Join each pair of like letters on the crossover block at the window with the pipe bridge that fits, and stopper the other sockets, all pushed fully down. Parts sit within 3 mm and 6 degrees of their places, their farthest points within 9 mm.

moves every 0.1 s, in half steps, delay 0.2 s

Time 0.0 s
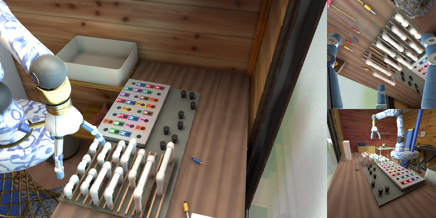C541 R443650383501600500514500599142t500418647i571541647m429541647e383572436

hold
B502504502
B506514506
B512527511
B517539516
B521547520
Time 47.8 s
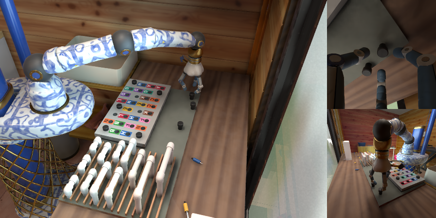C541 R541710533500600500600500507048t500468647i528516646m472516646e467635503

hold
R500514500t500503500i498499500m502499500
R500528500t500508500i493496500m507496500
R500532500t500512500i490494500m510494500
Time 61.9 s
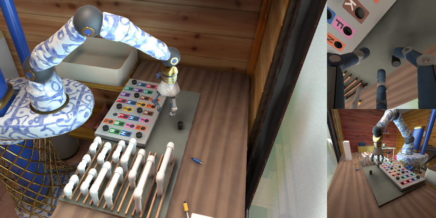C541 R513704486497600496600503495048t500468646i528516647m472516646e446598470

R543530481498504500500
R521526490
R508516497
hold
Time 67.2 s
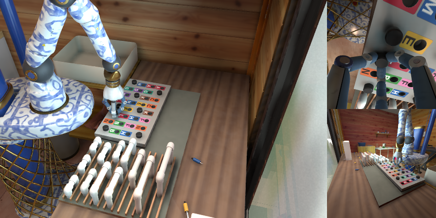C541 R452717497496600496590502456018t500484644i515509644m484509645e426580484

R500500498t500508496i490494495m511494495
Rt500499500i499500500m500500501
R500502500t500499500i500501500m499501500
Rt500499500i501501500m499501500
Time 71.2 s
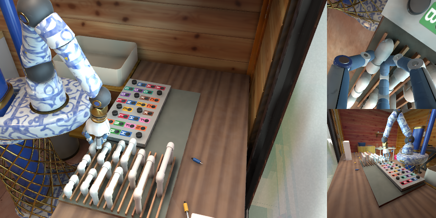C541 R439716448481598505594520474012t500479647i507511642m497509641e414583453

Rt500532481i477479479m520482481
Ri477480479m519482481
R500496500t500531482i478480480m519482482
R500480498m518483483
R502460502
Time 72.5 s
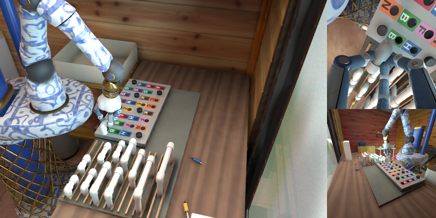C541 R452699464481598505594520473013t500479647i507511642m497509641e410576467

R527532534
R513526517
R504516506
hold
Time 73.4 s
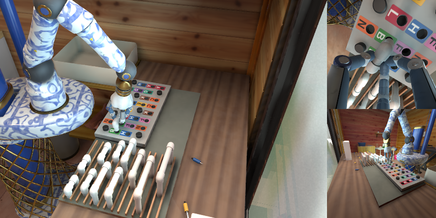C541 R460706475481598506594520472013t500479647i507511642m497509641e422581465

R504516500499496510500
R500516500
R498520500
R500528500
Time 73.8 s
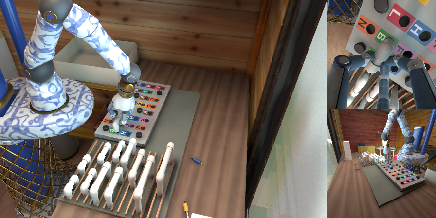C541 R460709475475597505593525475013t500479647i507511642m497509641e426585463

R500532500
R500534498
R500526500
hold
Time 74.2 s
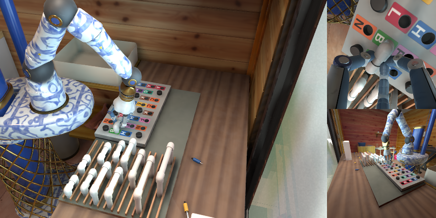C541 R460713475475597505593526475012t500479647i507511642m497508641e430587462

Rt500532482i477480480m519483482
Rt500533480i476479478m520482480
Rm521484480
R498508498t500524487i485485487m512489489
R498502498t500505496i504496499m493501501
R498500500t500491500i519504504m478509506
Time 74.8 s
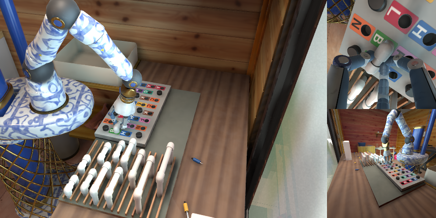C541 R461715475474597505593526475012t500479647i507511642m497508641e431588461

Rt500488500i522505505m475508506
Rt500488501i523505505m475507507
Rt500494500i517504502m485503502
R500500500t500499500i511502501m495501501
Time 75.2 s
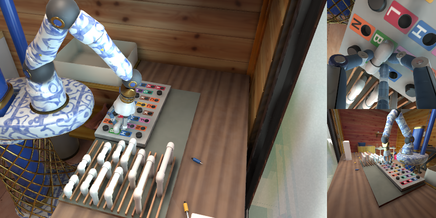C541 R460715475475597505593526475032t500473646i519514645m484514644e430588461

Ri499500500m499500500
R500496498t500496500i499501500m497502500
R500482494500500498500t500494500i499502499m496503499
R497464486500500496500m496503500
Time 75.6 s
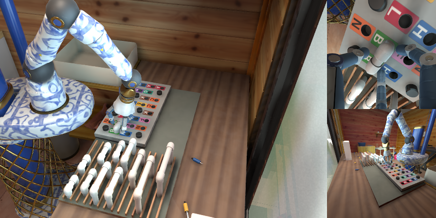C541 R460715475475597505593526475054t500467646i534518647m471516647e430588461

R489450465497500492500
R481446441497500488500
R476454424497500486500
R475468416497502484500
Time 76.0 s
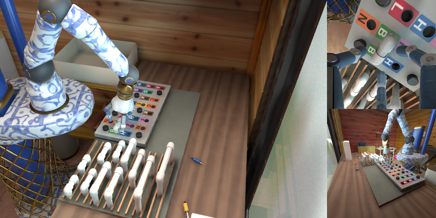C541 R459708471478598504594522475060t500461646i533519646m467519647e423583463

R475484412497502482500
R473498414497500482500
R476516420497500484500
R481528433497500488500e485510463
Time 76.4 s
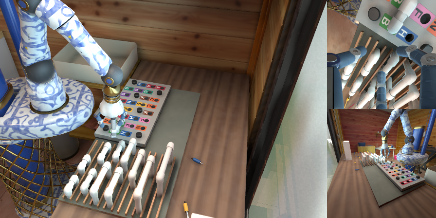C541 R454701453491600502596510474061t500461646i533519646m467519647e409576464

R489532457497500492500
R494528478
R500516494498500498500
R500504500
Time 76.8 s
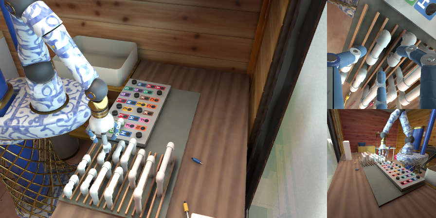C541 R450706438500600501596500474061t500461646i533519646m467519647e405578457

hold
hold
R498520500500502500500t500502500i498499500m503499500
R496538500t500508500i493496500m508496500
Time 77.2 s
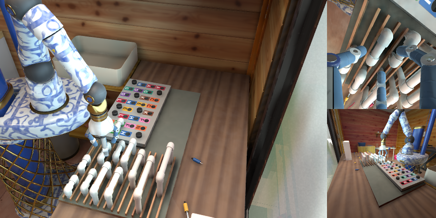C541 R450708438501600500596499474061t500461646i533519646m467519647e406579456

R496538502t500512500i490494500m511494500
R496526502t500512500i490494500m511494500
R498512502t500512500i490494500m511493500
R500504500t500512500i490494500m510494500
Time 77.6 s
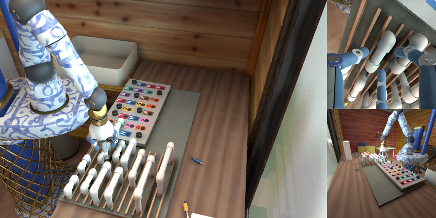C541 R450714438501600500596499473048t500468646i528517646m473516647e410581453

Rt500505500i492495500m505497499
Rt500499500i496497500m505496499
Rt500504499i498497499
Rt500517493i484489491m518488490
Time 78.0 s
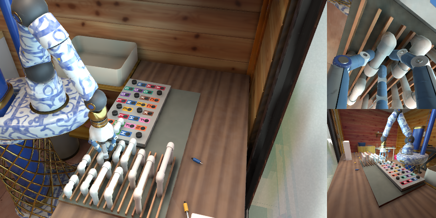C541 R449715438501600500596499473029t500478648i519512647m482513648e411582452

Rt500529485i470482478m530481477
Rt500536477i464477467m535477467
Rt500532480i475481476m525480475
Rt500530482i478481480m523480479
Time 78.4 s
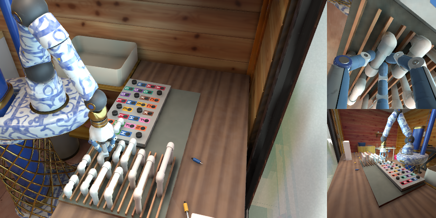C541 R449716438501600500596499473013t500480647i508509643m494509643e411582452

Rm522480480
Rt500529483i479482481
R500496500t500528484i480482482m520481481
R500478500t500527485i481483483m519482482
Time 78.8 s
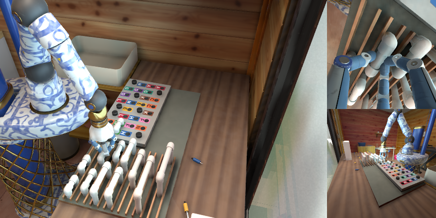C541 R449716438501600500596499473011t500481646i506509642m496510642e411582452

R502458504500502500500t500526486i481483484m518482483
R516442521500512500500i482484485
R533440544500524500500t500525486m517483484
R545452559500532500500i483484486m517483485
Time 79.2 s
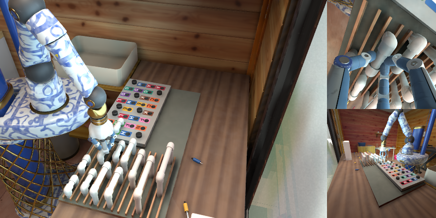C541 R450711438501600500596499472011t500481646i506509642m496510642e408580455

R547468565500534500500t500525487
R547480567502534500500i483485486
R547488567502536500500t500524487m516483485
R547492565502536500500i484485486
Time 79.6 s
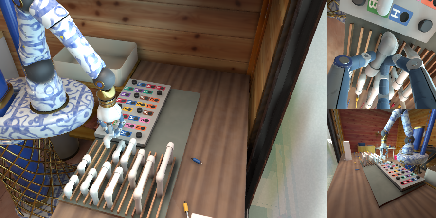C541 R458700450501600499588499452011t500481646i506509642m496510642e407576466

R549498564500536500500i484485487m515484486
R547504567500536500500t500523488
R549510566502536498500i485486488m515484487
R545518563502534498500e545518507
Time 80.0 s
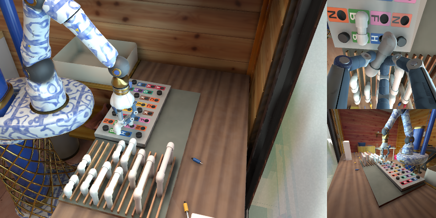C541 R469699464500600499572499431011t500481646i506509642m496510642e413576471

R540526555500530500500
R529528538500520500500
R516524521502510498500
R505514508502504498500
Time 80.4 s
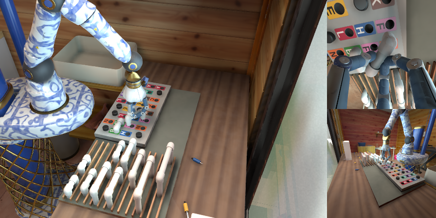C541 R479703478500600500552500415011t500481646i506509643m496510642e424580473

Rm514485487
Ri486486488
hold
hold
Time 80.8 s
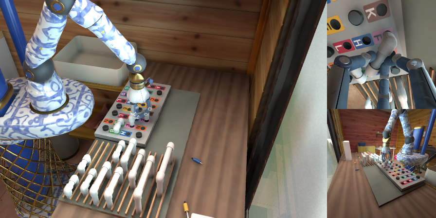C541 R481706481501600500548500412011t500481646i506509643m496510642e427582474

R498506498500502500500
R498512498500504500500i485486488
R498514498500504500500
R498516500
R500520502
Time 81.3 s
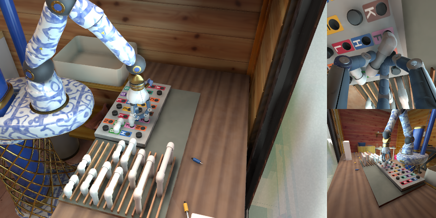C541 R481707481501600500547500412011t500481646i506509642m496510642e428582474

R500526500
R500532498
R500534498m515484487
R498524500i485485487
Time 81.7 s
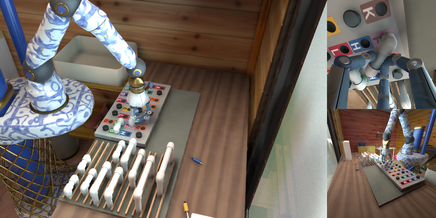C541 R480711481501600500546500411012t500481646i507510643m496510642e431584473

Rt500524488i484485487m516484487
Rt500525487i483484486m517483485
Rt500526486i482484485m517482484
Rt500520490i486488489m514488489
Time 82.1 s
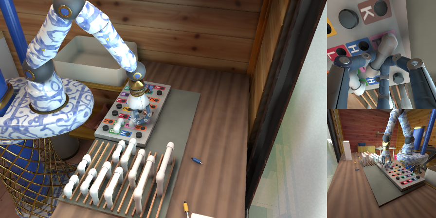C541 R480714481501600501546500411011t500481646i507510642m496510642e433586473

R500508500t500507497i495495497m505495497
R500502500t500499500i500500501m499500500
R500502500t500498500i501500500m499500500
R498502500t500498500i502501500m499500500
Rt500498500m499500500
Rt500495500i507502501m492503501
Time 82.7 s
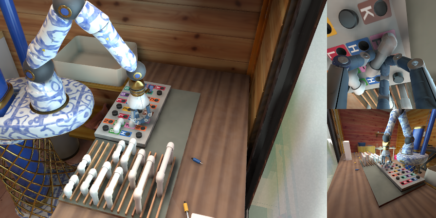C541 R480714481501600500546500411016t500478646i508511643m494511643e432585473

Rt500489500i517505503m481507503
Rt500491500i521507503m476509503
Rt500495500i516505503m479507503
Ri510502501m487501501
R500496498t500497500m495499501
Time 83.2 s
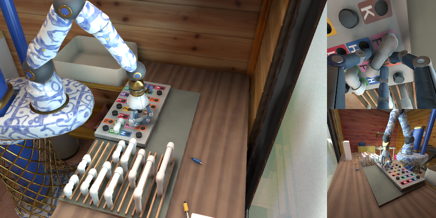C541 R480714481501600500546500411039t500469647i521515645m480517645e432585473

R493480490500496500500t500494500i504502500m497500500
R482464479500492500500t500494500
R463454457500482500500
R447454434500472500500m499500500
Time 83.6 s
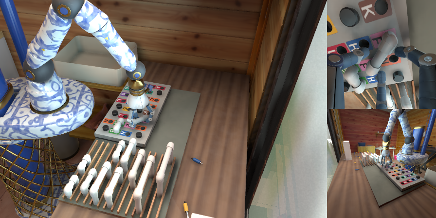C541 R480712480501600500547500412055t500466647i531518646m468519646e431584473

R436462423500468500500
R432474419500466502500
R431484417500464502500
R429490415500464502500
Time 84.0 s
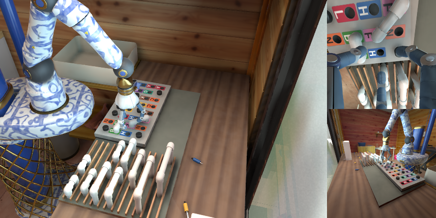C541 R469703467502600500562499422060t500462647i533519646m467519646e416577470

R429494415498464500500
R429498415498464500500e458496479
R429502417498464502500e464500473
R431508417498466502500e470504470
